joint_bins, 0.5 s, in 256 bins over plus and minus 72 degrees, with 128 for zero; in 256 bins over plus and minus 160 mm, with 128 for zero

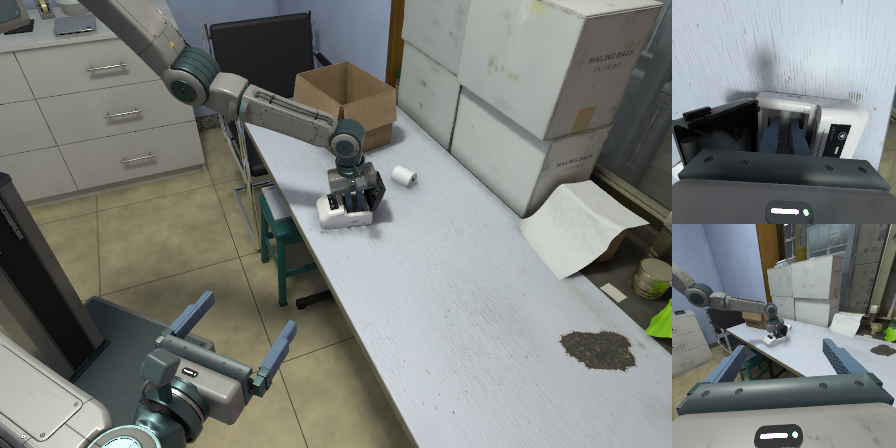R joints 39 8 44 91 -95 83, 698 -132 297, 1 100 -8, 100 -1 1, 110. L joints 30 15 43 11 -68 -69, 642 431 23, 9 6 -99, -84 -52 -11, 14. Torso joints 931. Camera 933 -411 762, -28 69 -66, 93 38 0

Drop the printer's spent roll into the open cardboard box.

128 128 129 128 128 128 255 120 132 156 132 108 132 25 128
